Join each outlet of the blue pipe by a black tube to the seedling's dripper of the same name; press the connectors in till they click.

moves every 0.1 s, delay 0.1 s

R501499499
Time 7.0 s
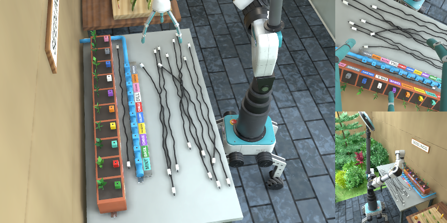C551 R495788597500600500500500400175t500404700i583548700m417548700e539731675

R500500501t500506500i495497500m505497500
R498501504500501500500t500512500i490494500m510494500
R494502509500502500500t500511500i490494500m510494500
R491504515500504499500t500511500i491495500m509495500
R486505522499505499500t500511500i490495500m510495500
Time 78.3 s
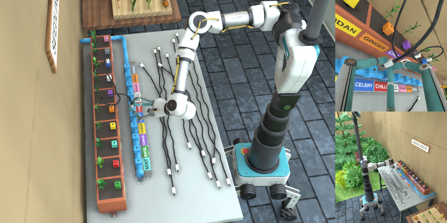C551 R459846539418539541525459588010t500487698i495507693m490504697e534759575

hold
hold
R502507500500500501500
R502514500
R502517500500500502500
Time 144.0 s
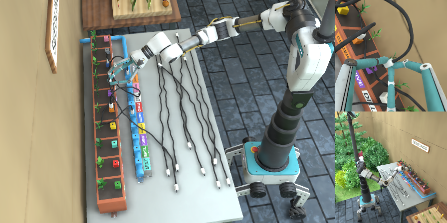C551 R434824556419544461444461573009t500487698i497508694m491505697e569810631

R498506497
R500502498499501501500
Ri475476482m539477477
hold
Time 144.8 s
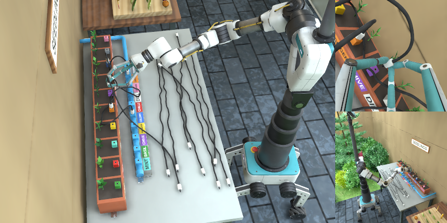C551 R433826556417541462447463576009t500487698i497508695m491506697e570814629

hold
hold
R502507499
R502514499499500501500
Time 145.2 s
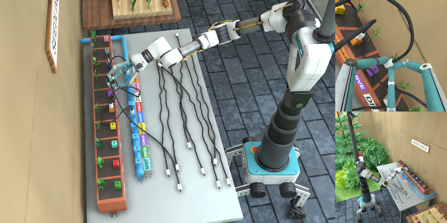C551 R433826556417541462447463576009t500487698i497508695m491506697e570814629

R502517499
R501513499
R501509499
R501507499
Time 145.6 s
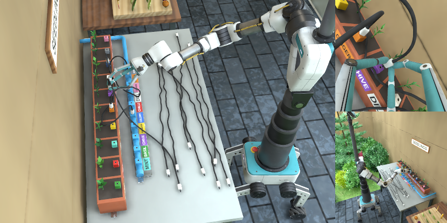C551 R433832556417540462447463576009t500487698i497508695m491506697e572817628

R501506499
R501506499
R501506499
R502507499
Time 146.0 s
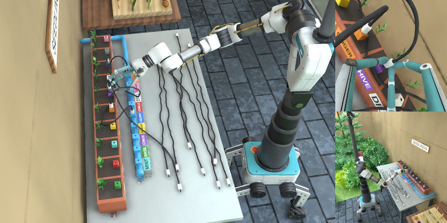C551 R433834556417540462447463577009t500488698i497508695m491506697e573818627

R501507499
hold
hold
hold
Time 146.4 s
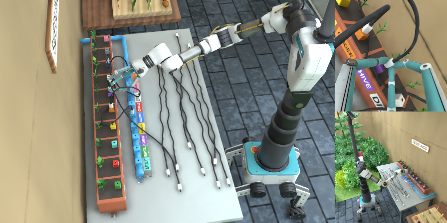C551 R433834556417540462447463577009t500488698i497509695m492506697e573819627

R501507500499500499500t500546475i461467467m552469462
R501510501497500499500t500548472i458466463m555467458
R501511501t500549473i458465463
R501512501m556466457
R501513500t500547474
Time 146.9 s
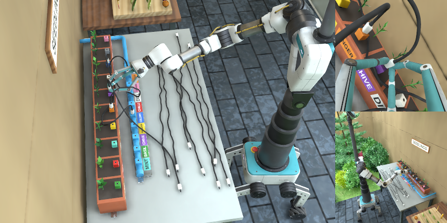C551 R433835556417538460447465577009t500489697i496510694m491507697e574819627

R500515500
R500516501
R500518501
hold
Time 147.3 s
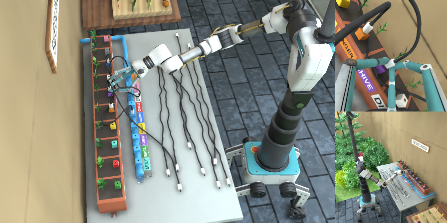C551 R433835556416538460447465578009t500490696i496510694m492507697e574820626

hold
hold
hold
R500506500t500543478i463467469m551468463
R500499499t500540480i467469473m548470467
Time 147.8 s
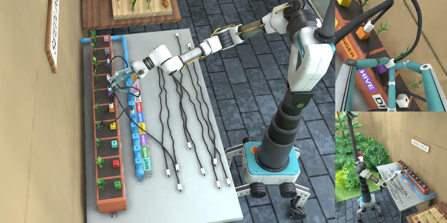C551 R433837556416538460447465578009t500490696i496510694m492507697e574820626

R500496499t500537482i469470475m545471470
R500495499t500536483i471471477m544472472e497494505
Rt500535484i473472479m543474473
R501496499t500534484i474473480m542474474
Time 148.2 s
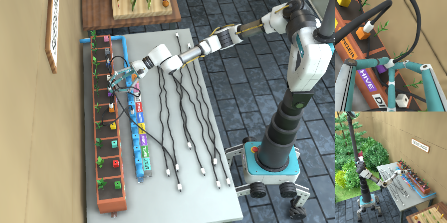C551 R433836556417539460447466578009t500489697i496509694m491507698e574820626

Rt500534485m541475475
Ri475474481
hold
Rt500533485i476476482m540476476
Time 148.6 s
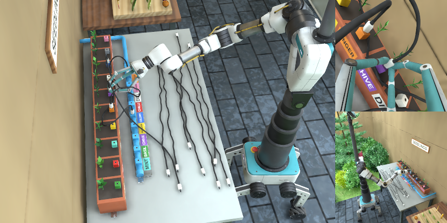C551 R433836556417540461447466577009t500488697i496509694m491506698e573819627

Rt500523491i486481490m529482485
Rt500504498i507493500m507495496
Rt500490502i522502505m491505501
Rt500489502i521507505m488507502
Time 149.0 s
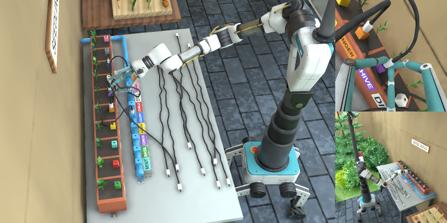C551 R433836556417540461447466578011t500485698i499509694m490506698e573819627

Rt500490502i521505505m487507503
Rt500497500i509501501m492505501
Ri503498500
R501500500499501499500t500502500i499498500m498501500
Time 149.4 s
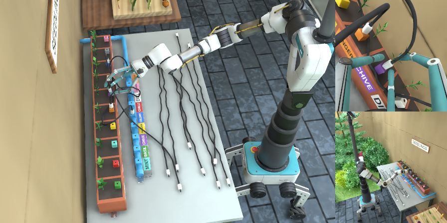C551 R433835555417539460447466578038t500475700i522513700m477513700e573819627

R501499500493503497500
R501499500487506494500m500499500
R502499500483508492500m502499500
R502498501483508492500m503498500
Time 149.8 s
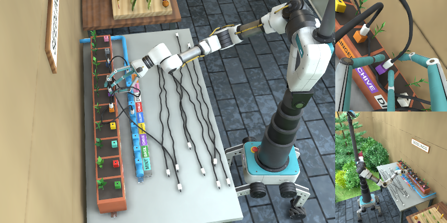C551 R433835556417539460449476583036t500477700i520512700m477513700e574820626

R505496501488506494500
R509494503
R515488506
R521484509t500503500i497498500m503499500
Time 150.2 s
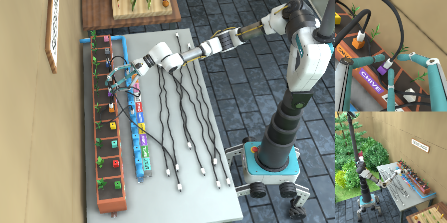C551 R435834557417540460454491588034t500477700i520512700m480512700e575823624

R527477511501500499500t500506498i493496498m506496498e510497526
R531472512502500497500t500516495i480489493m520488493
R534465514503500494500t500500501i500501500m500500501
R536460515504500492500i507504503m494504503
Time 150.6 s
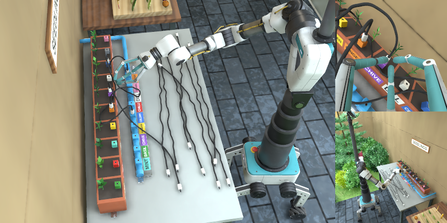C551 R444826561418542461454491588005t500489696i507504696m493504696e579823632

R538458516505500489500
R538460516506499487500t500498500e493467529
R532468513506499488500e491468523
R524477510505499490500
